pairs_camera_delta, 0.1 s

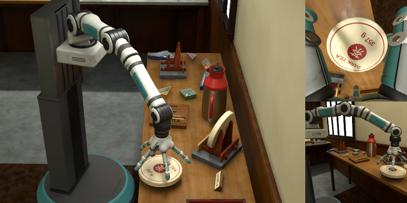R 37 262 2001, 0 85 53, -21 -52 83, 158, tips 0 -116 128, 113 -37 129, 69 95 129, -69 95 129, -113 -36 129. Base. Camera 2203, 0 -85 -53

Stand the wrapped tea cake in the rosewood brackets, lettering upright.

position x=+0 y=+1 z=+0 thumb thumb_x=+0 thumb_y=-1 thumb_z=-1 index index_x=+0 index_y=+0 index_z=+0 middle middle_x=+0 middle_y=+1 middle_z=-1 ring ring_x=-1 ring_y=+1 ring_z=-1 little little_x=+0 little_y=+0 little_z=+0 | base forward=+0 left=+0 turn_left=+0.0
